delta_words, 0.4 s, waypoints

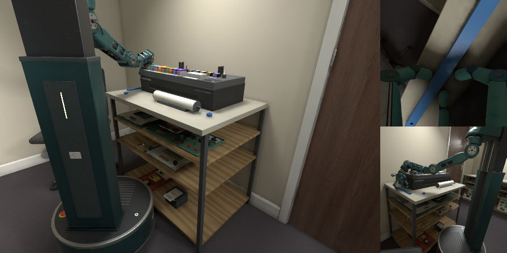R -326 319 1560, 8 100 2, 71 -4 -71, 48, tips 0 -32 137, 28 16 136, -28 16 137. Base. Camera 1107, 1 38 92, 100 -2 0

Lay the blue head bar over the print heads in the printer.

R down 12 tipaway 0 open 1t500499500i500500500m499500500 B500500500
